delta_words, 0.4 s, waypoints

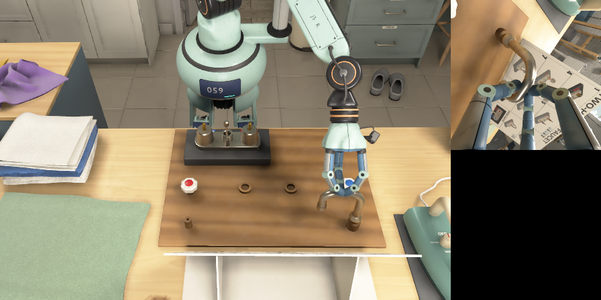R 238 726 553, -1 74 -67, -3 -67 -74, 10, tips 0 -17 146, 5 9 142, -6 10 142. Base. Camera 1738, -2 73 68, 100 3 0

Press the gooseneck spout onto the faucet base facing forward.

R left 30 up 50 away 30 tipaway 4 cw 9 tipright 2 open 13t500531479i475479474m524479476 B501499500
